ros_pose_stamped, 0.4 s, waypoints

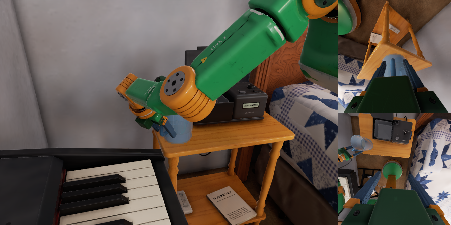R 329 -13 1005, 0 0 -100, 0 -100 0, 80. L 380 296 626, 39 -46 -79, 77 64 0, 50. Camera -235 458 1015, 86 -24 -46, -26 -96 2
right_pose: {position: {x: 0.3289, y: -0.0134, z: 1.0050}, orientation: {x: 1.000, y: 0.000, z: -0.001, w: 0.001}}
right_gripper: {position: 0.0800}
left_pose: {position: {x: 0.3800, y: 0.2955, z: 0.6260}, orientation: {x: 0.401, y: 0.858, z: -0.134, w: 0.291}}
left_gripper: {position: 0.0498}

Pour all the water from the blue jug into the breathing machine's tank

right_pose: {position: {x: 0.3288, y: -0.0136, z: 1.0052}, orientation: {x: 1.000, y: 0.000, z: 0.000, w: 0.001}}
left_pose: {position: {x: 0.3795, y: 0.2953, z: 0.6259}, orientation: {x: 0.400, y: 0.857, z: -0.134, w: 0.296}}
left_gripper: {position: 0.0000}
